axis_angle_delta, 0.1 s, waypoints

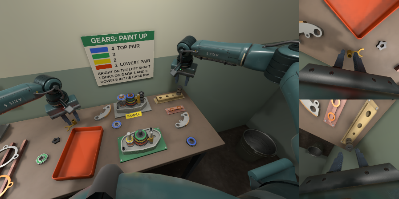R 585 -333 109, 17 -16 -97, 68 73 0, 39. L 547 223 25, 0 0 -100, -38 92 0, 27. Base. Camera 109 -23 497, 70 -20 -69, -27 -96 0

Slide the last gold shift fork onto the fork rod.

right position: 0.0 0.0 0.0
left position: 0.0 0.0 -0.3; rotation: -0.17 0.12 0.98 0.8
base: 0.0 0.0 0.0
